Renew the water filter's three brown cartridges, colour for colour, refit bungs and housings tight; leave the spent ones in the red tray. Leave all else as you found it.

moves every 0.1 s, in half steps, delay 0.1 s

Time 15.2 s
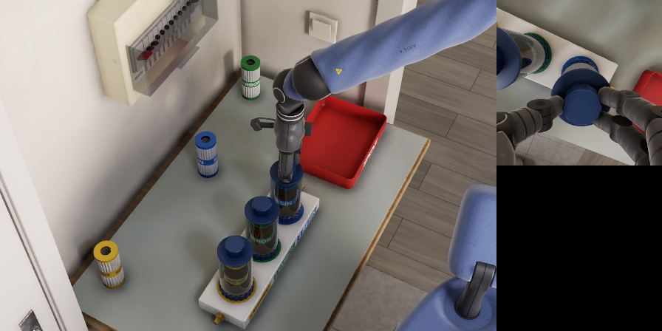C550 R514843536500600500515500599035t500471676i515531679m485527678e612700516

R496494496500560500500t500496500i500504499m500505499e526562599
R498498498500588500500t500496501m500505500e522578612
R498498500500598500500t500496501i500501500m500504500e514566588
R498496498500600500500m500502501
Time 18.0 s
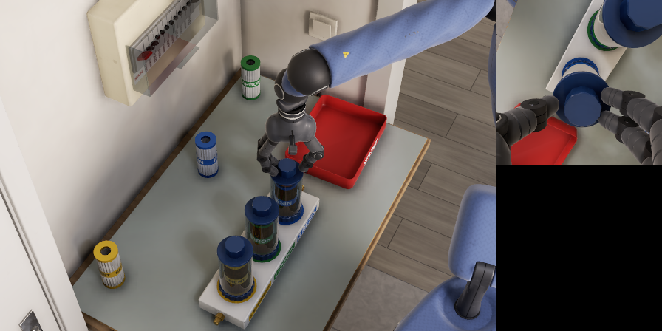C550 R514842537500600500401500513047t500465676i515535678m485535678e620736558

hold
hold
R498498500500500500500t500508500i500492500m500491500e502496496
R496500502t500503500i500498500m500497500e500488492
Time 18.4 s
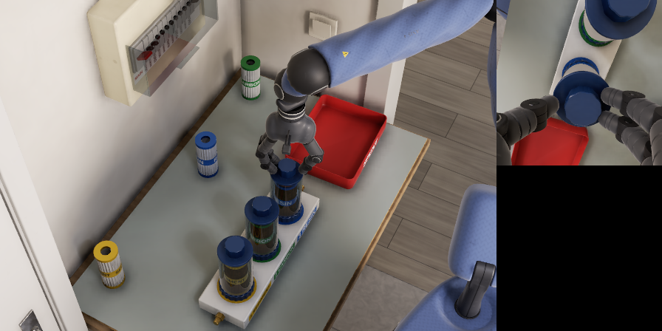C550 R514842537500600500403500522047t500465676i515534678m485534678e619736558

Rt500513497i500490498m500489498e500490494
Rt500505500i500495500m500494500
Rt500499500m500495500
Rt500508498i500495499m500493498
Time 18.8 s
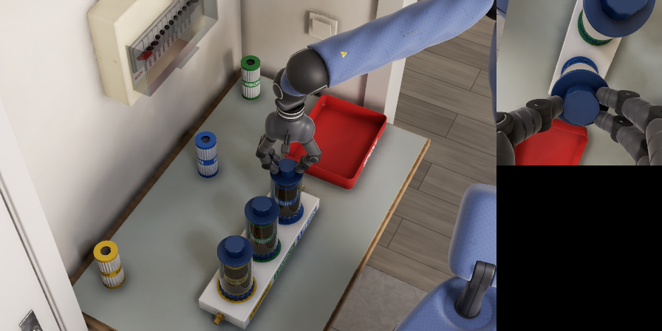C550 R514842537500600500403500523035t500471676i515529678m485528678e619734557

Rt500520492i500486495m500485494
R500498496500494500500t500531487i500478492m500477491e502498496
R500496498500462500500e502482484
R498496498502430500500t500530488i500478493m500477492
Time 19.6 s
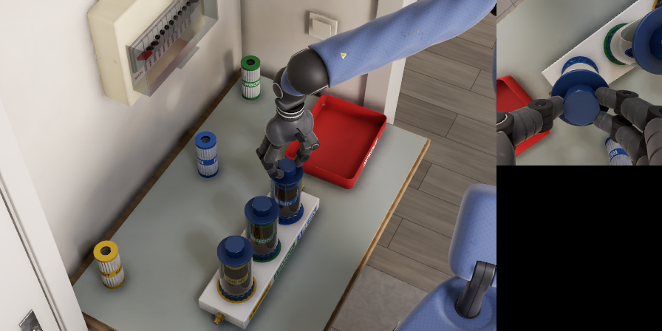C550 R513842538500600500411500455032t500473676i515527677m485527677e619729553

R496496496502406500500e500496496
R496496496502404498500
R496496496502402498500
R496496494502400498500e498482484
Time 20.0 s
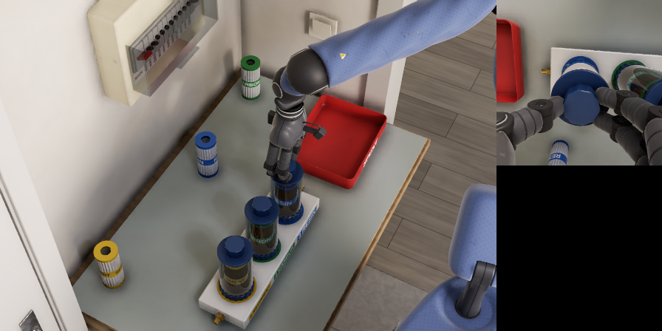C550 R513842538500600500460500408031t500473676i515527677m485527677e619727550

R496496494502400500500
R496496494502400500500e498480480
R498496494502400500500
R498496494502400498500e496478478
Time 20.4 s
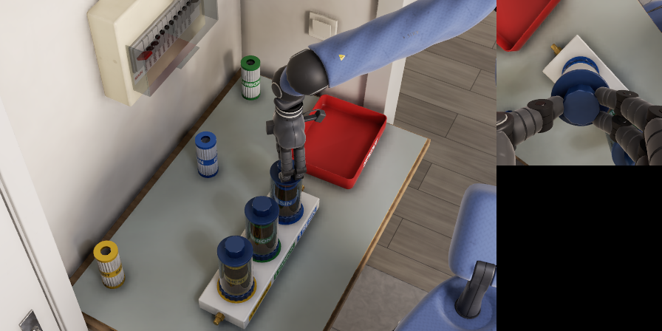C550 R513842538500600500531500405031t500473676i515527677m485526677e619723547

R498496494502400498500
R498496492502400500500e498478476
R498496492502400500500e502478476
R500496494502400500500e500480476
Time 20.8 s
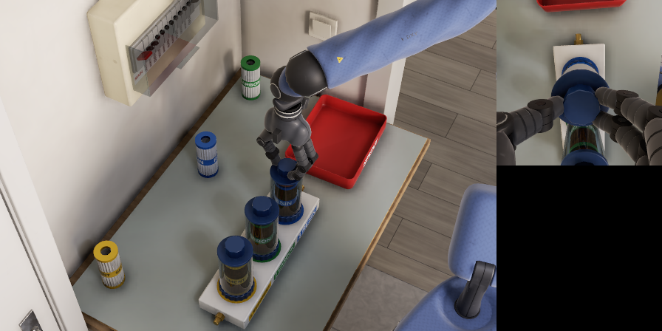C550 R513842537500600500586500450031t500473676i515527677m485526677e618718542

R500496494502398500500
R500496494500398500500e500480478
R500496494500400500500
R502496494500400500500
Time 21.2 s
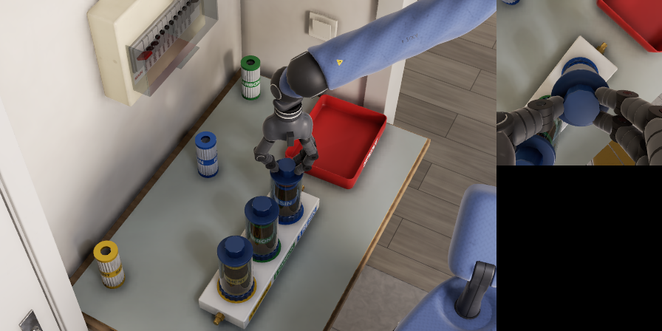C550 R513842537501600500598500520031t500473676i515527677m485527677e617714536

R502496494502400500500e499480474
R502496496502400500500
R502496496500400500500e499480472
R502496496500400500500
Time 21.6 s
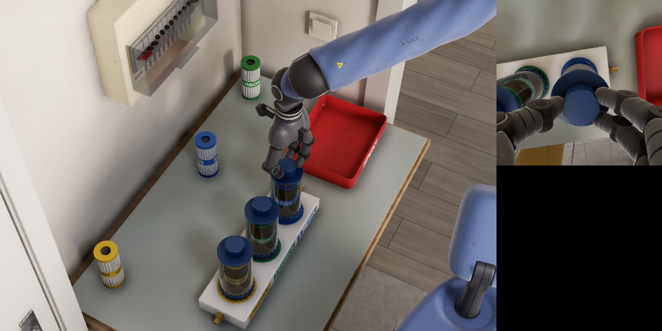C550 R513842537500600500560499580031t500473675i515527677m485527678e616709530

R502496496500412500500
R500496496500448500500
R500496498500482500500t500529488
hold
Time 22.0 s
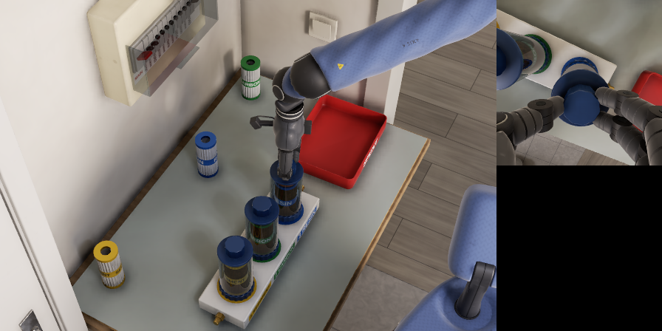C550 R513842537500600500514500599031t500473675i515527677m485527678e616706526

hold
Rt500519493i500485495m500485495
R500496496500502500500t500505499i500496499m500496499e504512520
R500496496500504500500t500499500i500501500m500501500e507518528
R500496496500512500500t500498500i500502500m500502500e507520530
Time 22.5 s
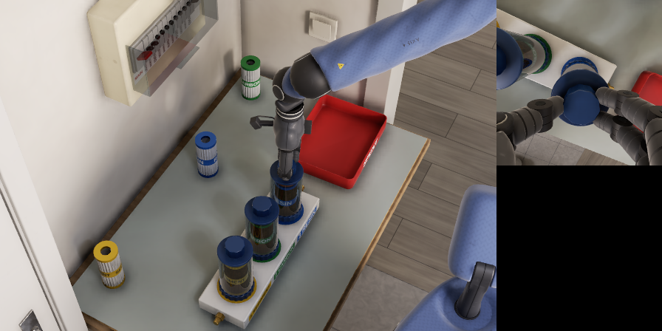C550 R513842536500600500514500599033t500472676i515528678m485528678e616706527

R498496496500546500500t500497500i500503500m500503500
R498496496500580500500t500496500i500504500m500504500
R498498496500598502500e503524532
R498498496500600502500
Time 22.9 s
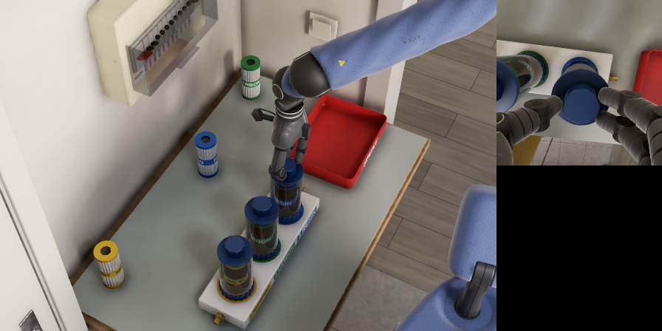C550 R513841537500600500551500586041t500468676i515532678m485531678e617711533

R498498498500600500500t500498500m500502500
R496498498500600500500i500501500e499524528
R496498498500600500500
R498498496500600500500t500499500e500522524
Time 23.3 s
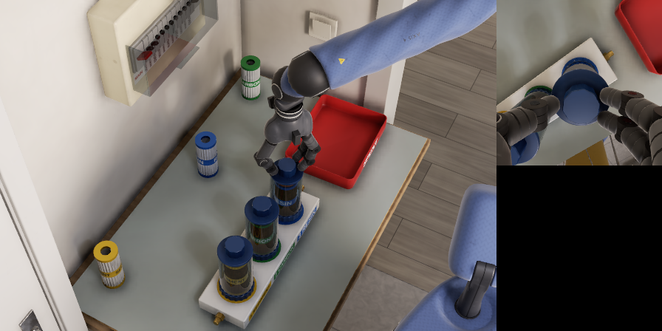C550 R513841537500600500595500530045t500466676i515533678m485534678e618715538

R498498498500600500500
R498498498500600502500e502522524
R500498500500600502500
R500498500500600500500
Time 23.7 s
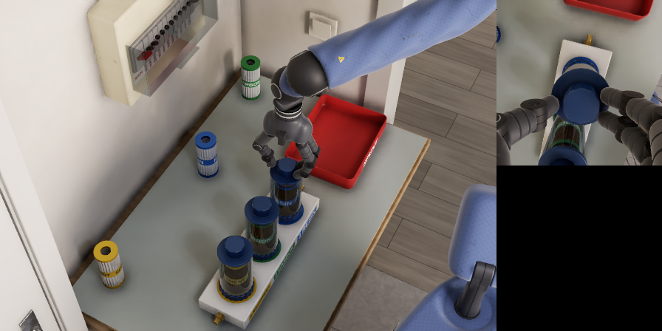C550 R512841537500600500591500459046t500465676i515534678m485534678e618720543

R500498500500600500500e498524524
R498498498500600500500
R500496498500600500500e502520520
R502498498500598500500
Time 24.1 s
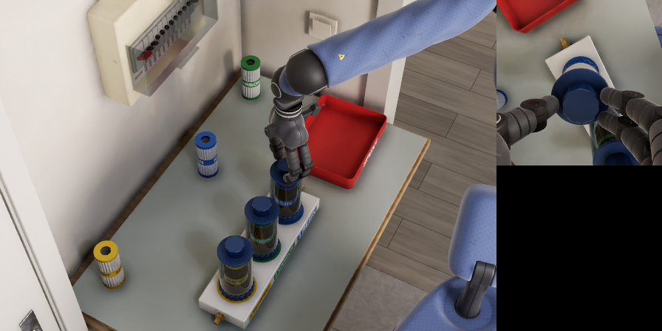C550 R512841537500600500541500409046t500465676i515534678m485534678e619724548

R502498498500594502500e502518518
R500498498500594502500e502506506
R500498498498596500500
R502498496498598500500e500516514
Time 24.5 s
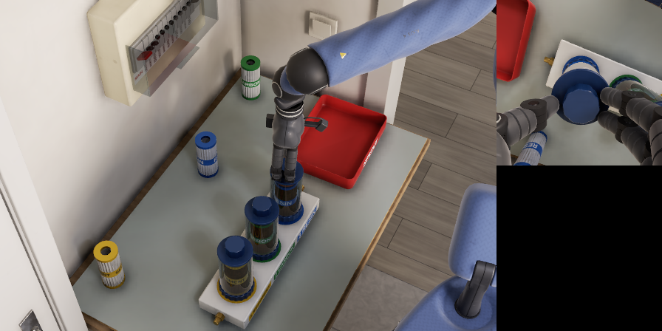C550 R513841538500600500472500404046t500465676i515534678m485534678e619727550

R502498496500600500500
R502498496500600500500e500520518
R502498496500600500500
R502498496500600502500e502522518
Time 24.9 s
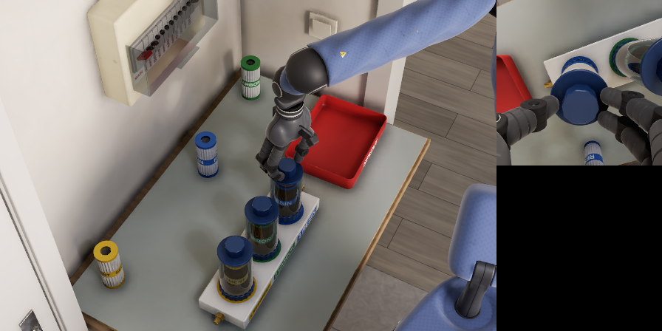C550 R513841538500600500416500446046t500465676i515534678m485534678e619730553

R500498496500600502500
R500496496500600500500e500520516
R500498496500574500500
R500498496500536500500
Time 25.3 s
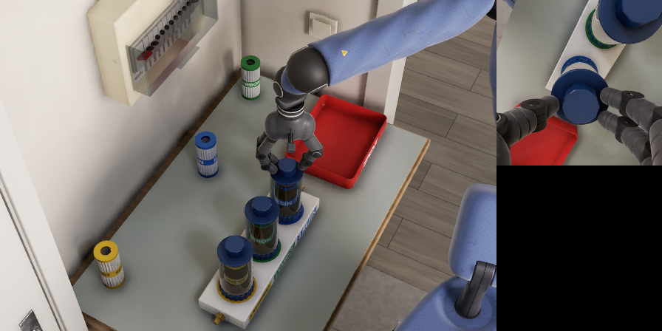C550 R514841538500600500401500515046t500465676i515534678m485534678e619734557

R500498496
hold
Rm500499500
Rt500508500i500491500m500495500
Rt500510500i500490500
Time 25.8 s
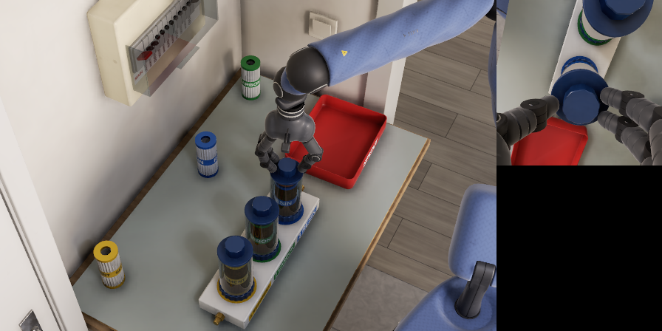C550 R514841537500600500403500523046t500465676i515534678m485534678e619735557

Rt500504500i500496500m500495500
Rt500499500i500501500m500495500
Rm500495500
Rt500507498i500494499m500496499
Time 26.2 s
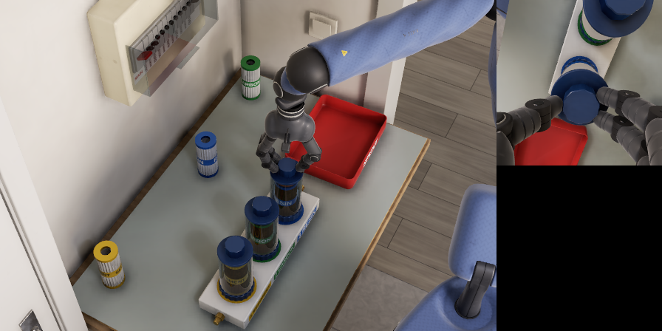C550 R514841537500600500403500523037t500469676i515530678m485527678e619735557

Rt500519494i500485496m500488496
Rt500519494i500485496m500488496
R500498496500474500500t500521493i500484495m500485495
R498498498500436500500i500483495m500484495e502490492
R498496498500410498500m500485495
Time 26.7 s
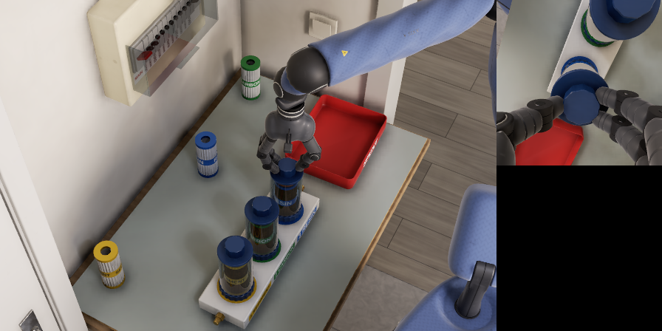C550 R514841537500600500400500510032t500472676i515528678m485526678e619735557

R498498498502400498500t500522491i500481494m500483494e500482486
R498498498502398500500t500526490i500479493m500481493
R498498498502400500500t500527489i500478492m500480493e502484486
R498498498500400498500
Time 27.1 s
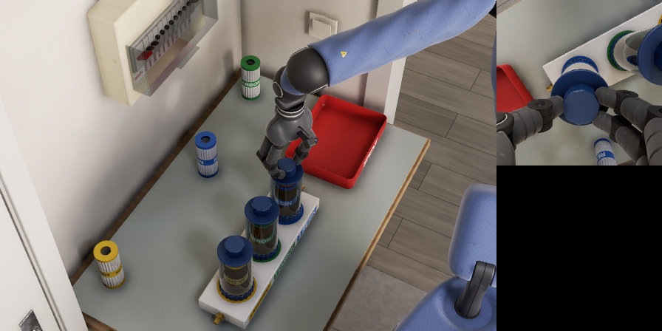C550 R513841538500600500418500442032t500472676i515527678m485526677e620731554

R496498496500400498500e498482484
R496498496500400500500
R496498496502400500500e498482482
R496498494502400500500
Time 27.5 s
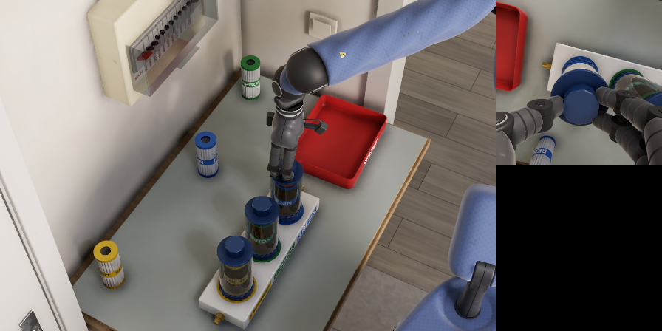C550 R513841538500600499477499403032t500472676i515527678m485526677e619727551

R496498494502400500500e498480482
R498498494502398500500
R498498494502398500500e498480480
R498498494502400498500
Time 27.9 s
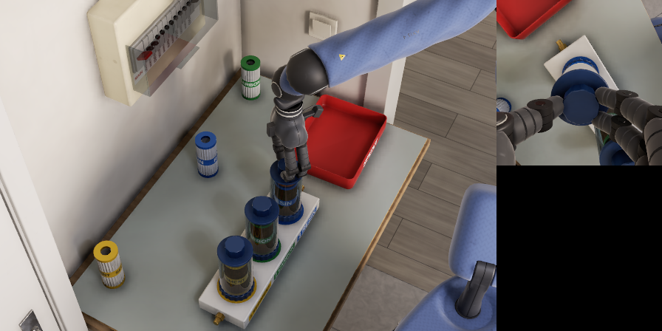C550 R513841537500600500548500412032t500472676i515527677m485526677e619722546

R498498492502400498500
R498498494500400500500e500482480
R500498494500400500500
R500498492500400500500
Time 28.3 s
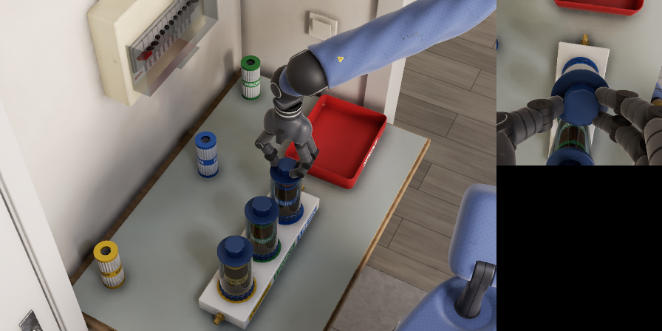C550 R513841537500600500594500466032t500472676i515527678m485526677e618718541

R500498492502400500500e500482478
R500498494502400500500e499478474
R502498494502398500500
R502498494500398500500e498482478
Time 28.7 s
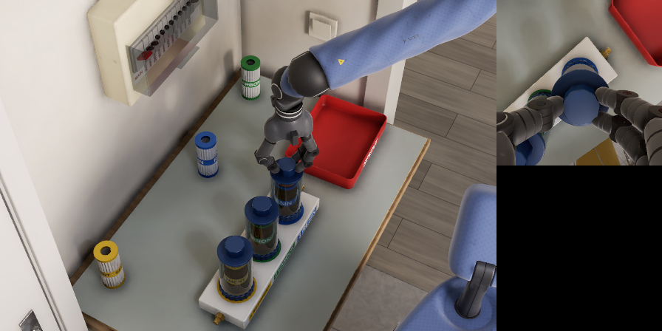C550 R513841537500600500593500537032t500472676i515527678m485526677e617713536

R502498494500400498500t500527489
R502498496500400498500
R502498496500400500500e497482474
R502498496500412500500
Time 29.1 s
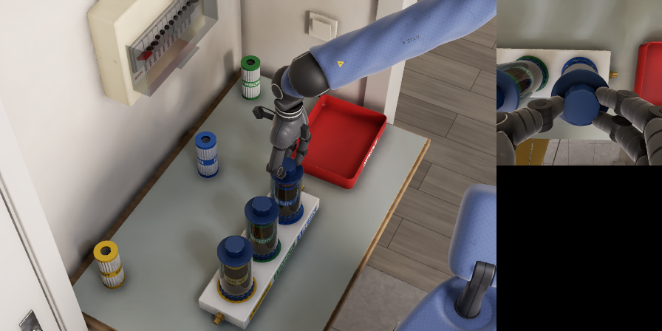C550 R513841537500600500544500590032t500473676i515527678m485526677e616709530

R502498496502448500500
hold
R500498496500498500500
hold
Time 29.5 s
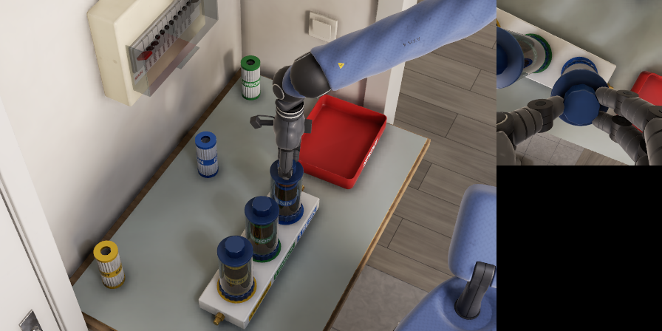C550 R513841537500600500513500599032t500473676i515527678m485526677e616706526

hold
Rt500518494i500485496m500487496e502510514
R500498496500502500500t500504499i500496499m500497499e504516522
R500498496500504500500t500499500i500501500m500501500e507518528
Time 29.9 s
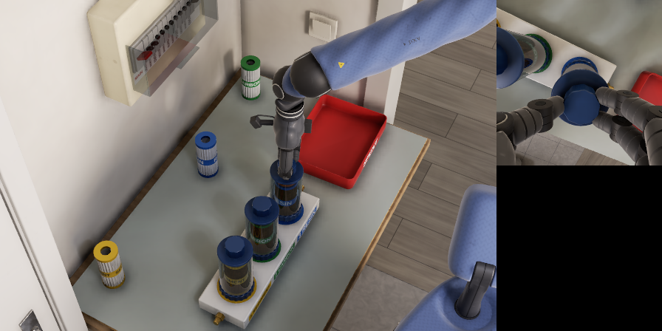C550 R513841537500600500513500599032t500472676i515528678m485527677e616707527

R500496496500512500500t500498500i500502500m500502500e505520528
R500498496500546500500t500497500i500503500m500503500
R498498496500580500500t500495500i500504500m500504500
R498498496500598500500t500495500i500504500m500504500e501524530
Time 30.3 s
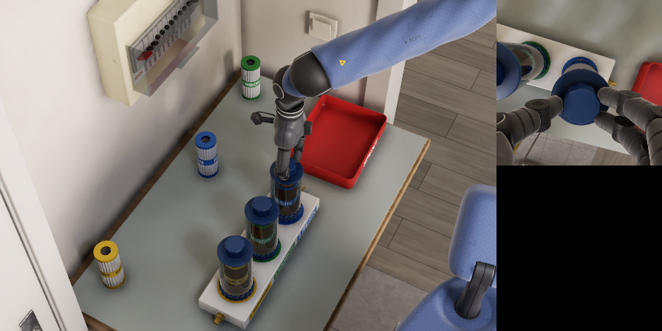C550 R513841536500600500535500594038t500469676i515531678m485530678e618710532

R498498498500600500500
R498498498500600502500
R496498498500600502500m500501500e501522528
R498498498500600500500
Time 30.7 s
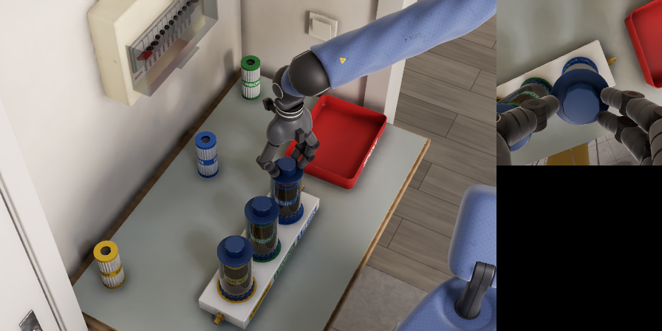C550 R513841537499600500588501547046t500465676i515534678m485533678e619715539

R496496496500600500500
R498498498500600500500e500524524
R498498500500600500500
R500498500500600500500e500522522
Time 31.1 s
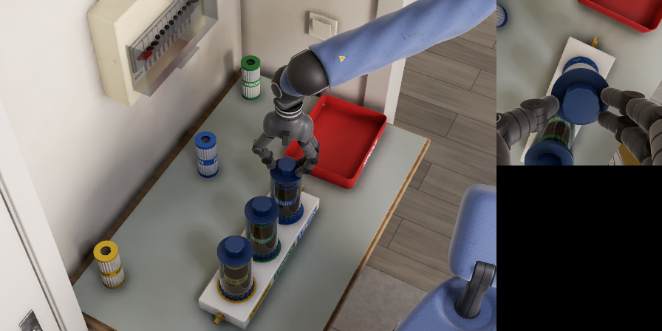C550 R513841537500600500597500476046t500465676i515534678m485534678e619719543

R500498498500600500500
R500498498500600500500e500524524
R498498498500600502500
R500498500500600500500e500522520
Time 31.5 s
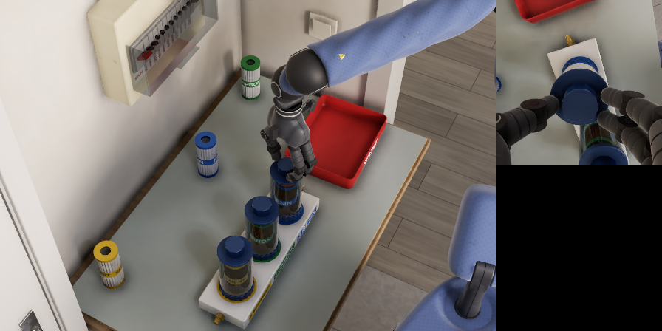C550 R513841537500600500557500418046t500465676i515534678m485534678e619724548

R502498498500598500500e500508508
R500496498500594500500e500504504
R500498496500594500500
R502498498500596500500e502520518
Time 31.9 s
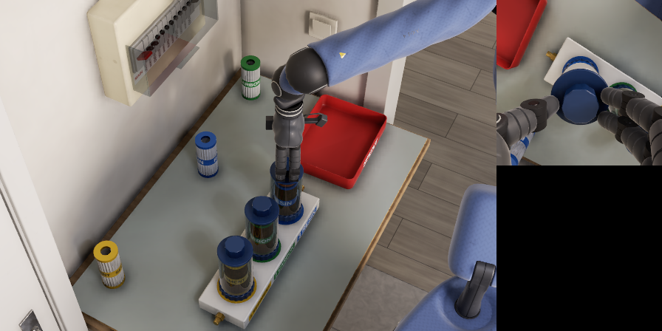C550 R513841538500600500490500401046t500465676i515534678m485534678e619726550

R502500498500598502500
R502498496500600502500e502520518
R502498496500600500500
R502496496500600500500e500520518
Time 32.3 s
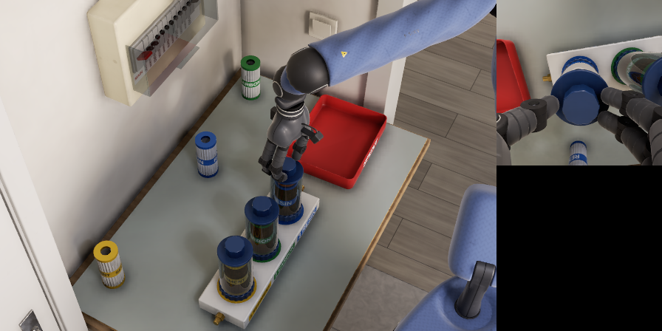C550 R513841538500600500427500432046t500465676i515534678m485534678e620730553

R500498496498600500500
R502498496500600502500e502520516
R500498496500600502500
R500498494500576500500
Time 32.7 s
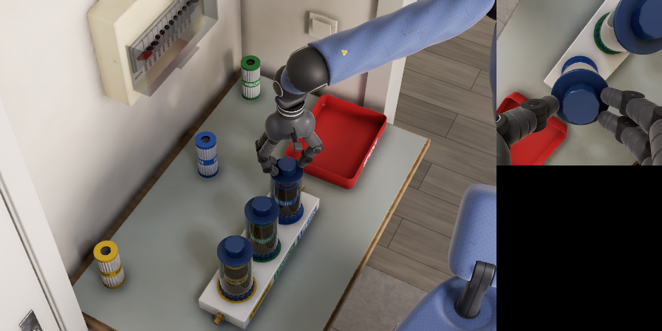C550 R514841538500600501400500498046t500465676i515534678m485534678e620734557

R500498496500536500500
R500498496500508500500
hold
Ri500499500
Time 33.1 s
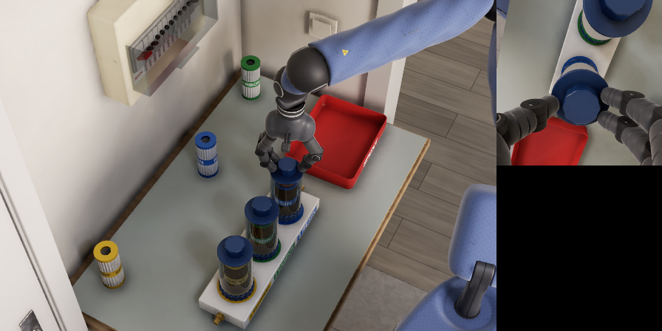C550 R514841537500600500403500523046t500465676i515534678m485534678e620736558

Rt500508500i500491500m500491500
Rt500503500i500497500m500498500
Rt500513497i500489498m500490498
Rt500504500i500500499m500501500
Rt500503500i500496499m500497500
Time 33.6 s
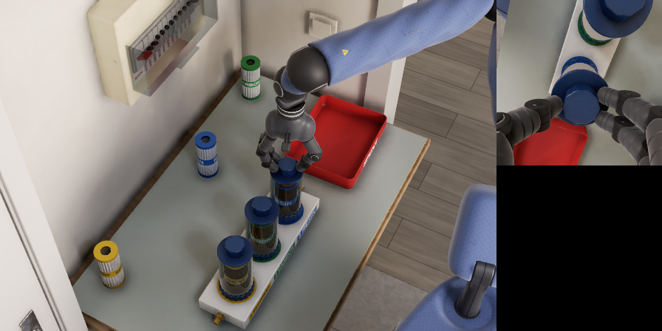C550 R514841537500600500403500522035t500471676i515529678m485529677e619736558

Rt500514496i500487497m500489497
Rt500525490i500478493m500479493
Rt500529487i500475491m500476491
R498498498500476500500t500530487i500475491m500476492e502494496
R498498498500436500500
R498496498502408498500e502484488
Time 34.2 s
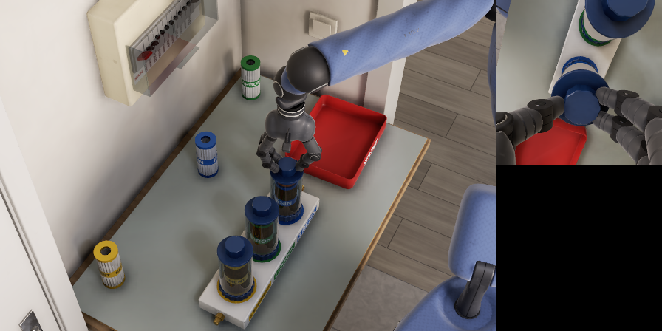C550 R514841537500600500401500517032t500473675i515528677m485527677e620735558

R498498498502400498500
R496498498500400498500e500482486
R496498498500400500500
R496498498502400500500e500482486
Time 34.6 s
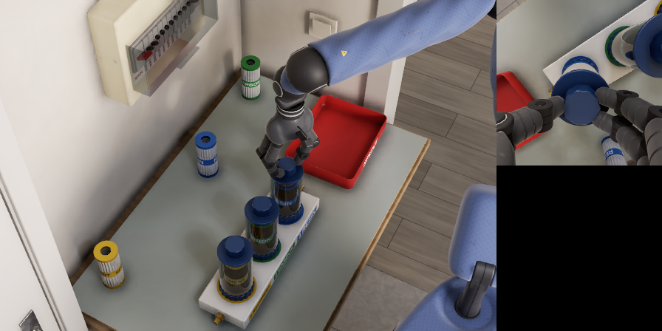C550 R514841538500600500413500450032t500473676i515527677m485527677e619732555

R496498496502398500500
R496498496502398498500e498482482
R496498496500400498500
R496498494502400498500e496480482
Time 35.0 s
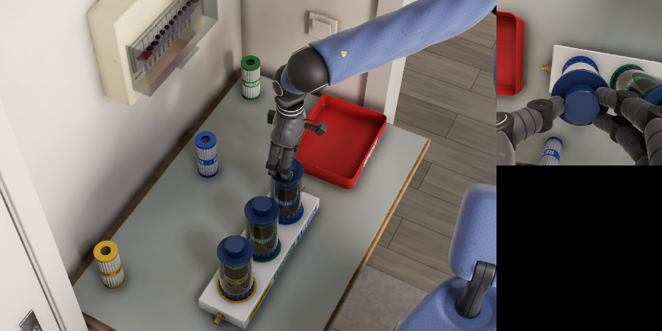C550 R513841538500600500469500405032t500473676i515527677m485526677e620728552

R496498494502400500500
R498498492502400500500e498480480
R498498492502400500500e500480478
R498498492502400500500e498480480
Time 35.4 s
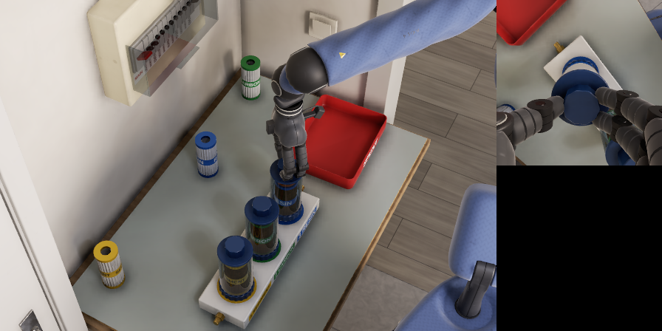C550 R513841538500600500540500408032t500472676i515527677m485526677e619724547

R498498492502400500500e498482482
R500498492502398500500e498482480
R500498492502398500500e500482480
R500498492500400500500e500482480
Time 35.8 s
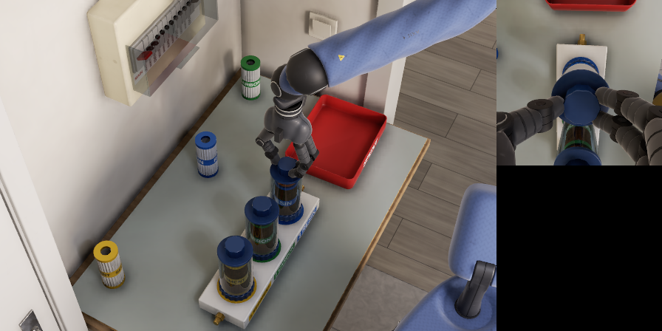C550 R513841537500600500591500458032t500472676i515527677m485526677e618719542

R502498492500400500500e500482480
R502498492502400500500e500482478
R502498492502400500500e500482478
R504498494500400500500e500482478
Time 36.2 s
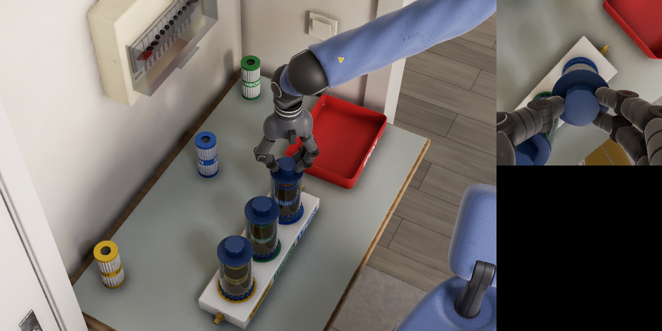C550 R513841537500600500596500529032t500473676i515527677m485526677e618714537

R504498494500400500500
R504498494500400500500
R504498496502398500500e498482476
R504496496500410500500
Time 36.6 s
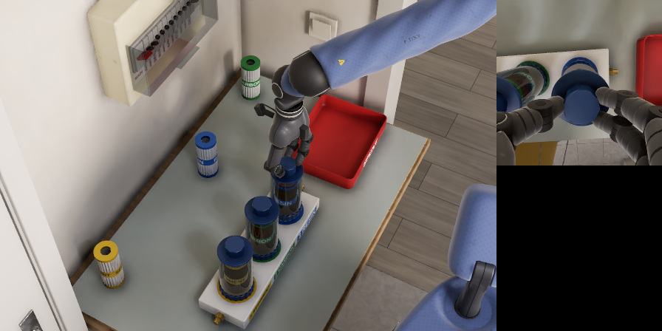C550 R513840537500600500552500585032t500473676i515528677m485526677e617710532

R502494496500448500500e502498496
R500492498e504510510
R498492500e502510512
R498494498
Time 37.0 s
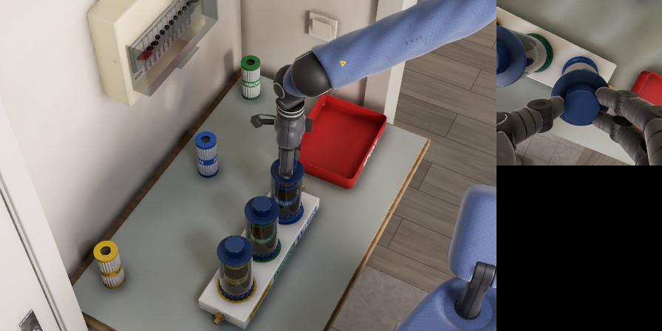C550 R514840536500600500513500599032t500473676i515528677m485527677e618708530

hold
hold
R500466496500506500500e512512516
R500432496500514500500e527520529
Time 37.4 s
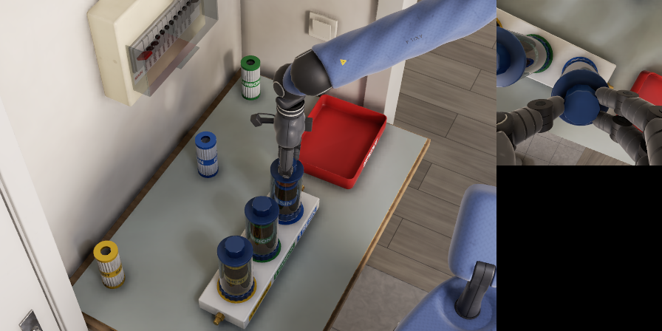C550 R513840536500600500514500599032t500473676i515528677m485527677e618709530

R500402496500518500500e528512519
R500390498500518500500
R498382494500518498500
R500384492500518498500
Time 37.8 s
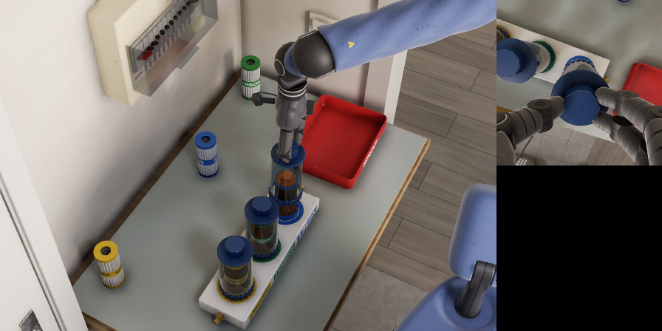C550 R514822537499600500524500597032t500473676i515528677m485527677e624710532

R508402486502518498500
R522426480502518500500
R543466463500518500500e544490485
R563506447500518498500e560504507
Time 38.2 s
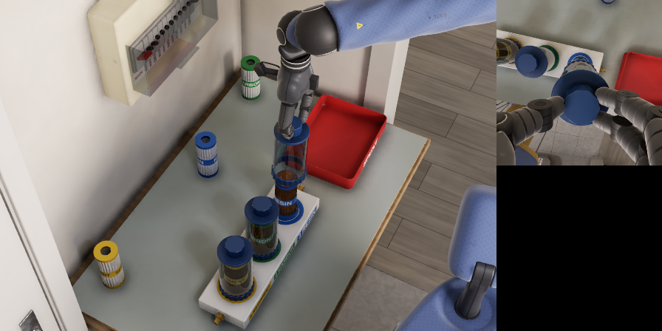C550 R516802534499600501537500593032t500473676i515528677m485527677e629703523

R573538439500518498500e564518523
R571556439500516500500e561528535
R563572443498516500500e551534541
R553582451498518500500e535536547
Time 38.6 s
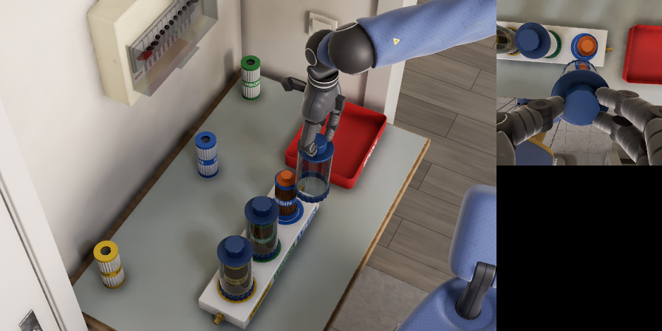C550 R530808523499600501549499587032t500473676i515528677m485527677e642706526

R537594465498518498500e513540552
R524604478498518500500e493542554
R510608488498518500500e477544556
R504606492500516500500e467544555
